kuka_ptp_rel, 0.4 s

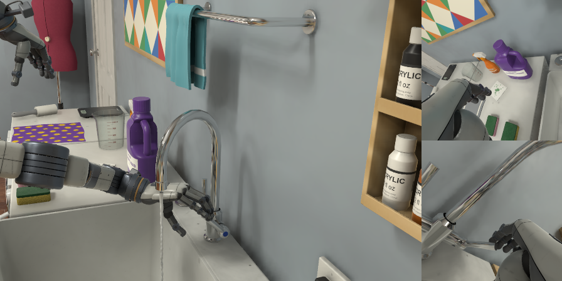R joints 68 50 -97 61 12 -80 106, 524 -542 953, 5 -61 -79, 34 -73 59, 63, tips 15 8 125, 20 87 125, 4 86 125, -12 86 122, -27 89 109. L joints 109 -7 -69 56 62 -98 57, 522 -89 1252, 0 0 -100, -100 0 0, 96, tips 15 12 123, 21 -106 124, 4 -106 125, -13 -107 122, -28 -104 102. Torso joints 640. Camera -323 -937 1463, 87 37 -31, 40 -92 3

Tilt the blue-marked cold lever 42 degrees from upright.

R: GRIP(47.7)
